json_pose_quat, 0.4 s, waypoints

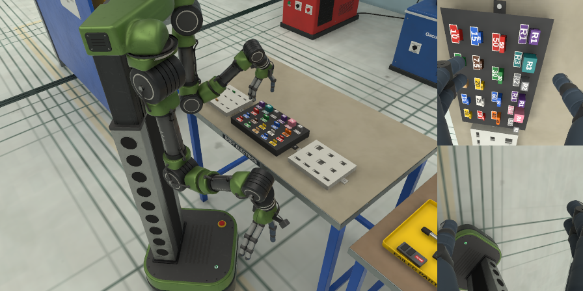R 379 -445 77, -14 -44 -89, -57 -70 44, 126, tips 0 -75 146, 12 74 147, -12 74 147. L 367 315 139, -6 -6 -100, 72 69 -9, 105, tips 0 62 146, 12 -60 147, -12 -60 146. Base. Camera 394 -1098 1080, -13 74 -66, 99 11 -7
{"right": {"position": [0.379, -0.445, 0.077], "rotation": [0.236, 0.922, -0.307, 0.001], "gripper": 0.126, "thumb": [0.000, -0.075, 0.146], "index": [0.012, 0.074, 0.147], "middle": [-0.012, 0.074, 0.147]}, "left": {"position": [0.367, 0.315, 0.139], "rotation": [0.017, -0.395, -0.918, 0.040], "gripper": 0.105, "thumb": [0.000, 0.062, 0.146], "index": [0.012, -0.060, 0.147], "middle": [-0.012, -0.060, 0.146]}, "base": [0.000, 0.000, 0.000]}

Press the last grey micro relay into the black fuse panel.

{"done": true}
